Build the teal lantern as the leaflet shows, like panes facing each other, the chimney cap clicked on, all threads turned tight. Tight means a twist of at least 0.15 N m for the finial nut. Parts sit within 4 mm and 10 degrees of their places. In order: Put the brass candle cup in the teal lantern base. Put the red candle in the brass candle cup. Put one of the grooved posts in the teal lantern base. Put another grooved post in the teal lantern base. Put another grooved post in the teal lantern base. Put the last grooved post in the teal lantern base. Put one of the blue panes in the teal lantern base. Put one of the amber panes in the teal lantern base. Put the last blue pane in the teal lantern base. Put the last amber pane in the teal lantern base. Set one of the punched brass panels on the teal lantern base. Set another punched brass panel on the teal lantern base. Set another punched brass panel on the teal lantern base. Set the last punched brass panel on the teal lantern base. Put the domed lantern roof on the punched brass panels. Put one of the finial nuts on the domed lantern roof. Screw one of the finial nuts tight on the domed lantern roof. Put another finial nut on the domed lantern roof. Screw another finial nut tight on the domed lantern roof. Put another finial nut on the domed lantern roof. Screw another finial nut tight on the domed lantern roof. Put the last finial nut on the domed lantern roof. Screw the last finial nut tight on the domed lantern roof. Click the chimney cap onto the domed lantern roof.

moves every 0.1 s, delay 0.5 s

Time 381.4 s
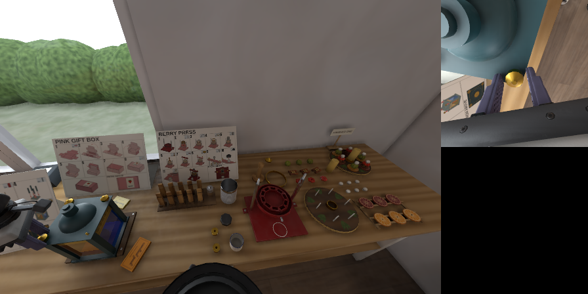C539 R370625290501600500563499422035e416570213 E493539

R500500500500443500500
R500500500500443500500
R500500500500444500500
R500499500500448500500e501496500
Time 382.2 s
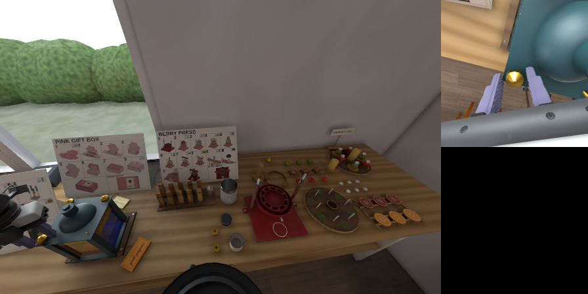C539 R370625290501600500566499575035e417564214 E493539

hold
R500500500
hold
hold
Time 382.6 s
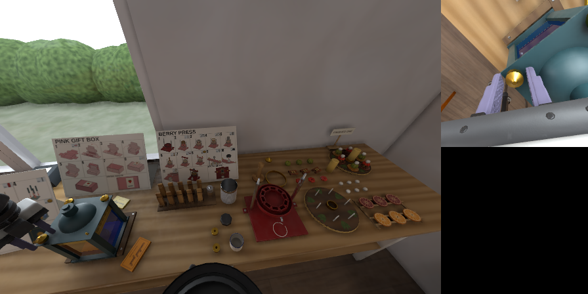C539 R370625290501600500532500595035e417563214 E493539

hold
R500500500500504500500
R500500500500521500500
R500500500500540500500
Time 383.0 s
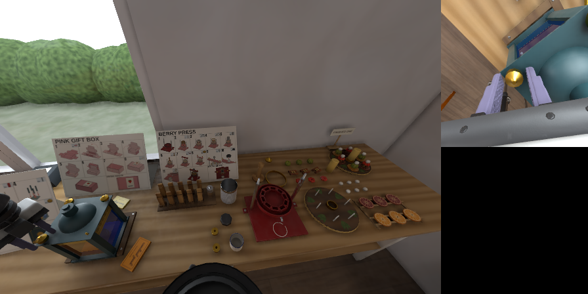C539 R371625290501600500532500595035e417563214 E493539

R500500500500550500500
R500500500500552500500
R500500500500552500500
R500500500500552500500
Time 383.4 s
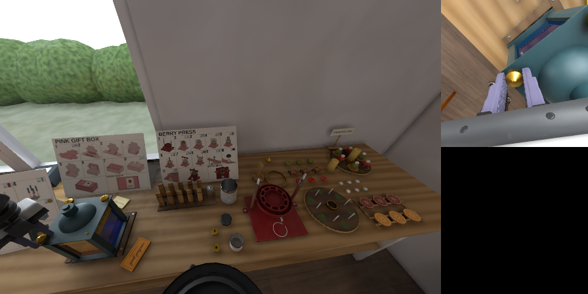C539 R370625290501600500537500593025e417564214 E493539

R500500500500552500500
R500500500500553500500
R500500500500553500500
R500500500500552500500
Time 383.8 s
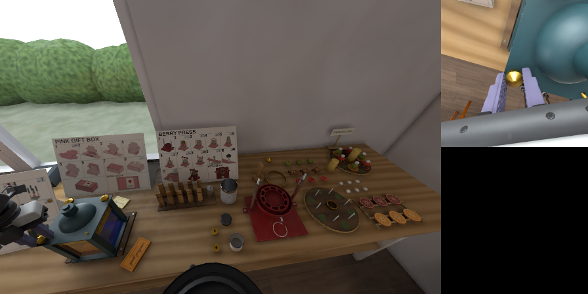C539 R370625290501600500588499547025e417566214 E493539

R501500500500552500500
R501500500500553500500
R501500500500553500500
R501500500500553499500
